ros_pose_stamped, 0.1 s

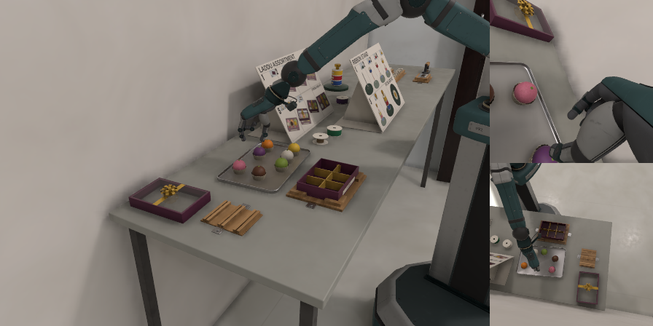R 513 -544 89, -5 -13 -99, 75 -66 5, 27, tips 15 18 124, 15 76 126, 6 43 74. Base. Camera 1255 293 548, -58 -69 -44, -76 65 -3
pose: {position: {x: 0.5135, y: -0.5440, z: 0.0894}, orientation: {x: 0.909, y: 0.410, z: -0.052, w: 0.050}}
gripper: {position: 0.0271}
thumb: {thumb_x: 0.0151, thumb_y: 0.0176, thumb_z: 0.1243}
index: {index_x: 0.0149, index_y: 0.0759, index_z: 0.1257}
middle: {middle_x: 0.0061, middle_y: 0.0433, middle_z: 0.0741}
base: {forward: 0.0000, left: 0.0000, turn_left: 0.000}

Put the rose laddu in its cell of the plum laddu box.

pose: {position: {x: 0.5621, y: -0.5291, z: 0.0861}, orientation: {x: 0.913, y: 0.407, z: -0.031, w: 0.024}}
gripper: {position: 0.0266}
thumb: {thumb_x: 0.0153, thumb_y: 0.0177, thumb_z: 0.1243}
index: {index_x: 0.0147, index_y: 0.0759, index_z: 0.1257}
middle: {middle_x: 0.0057, middle_y: 0.0433, middle_z: 0.0742}
base: {forward: 0.0000, left: 0.0000, turn_left: -0.001}
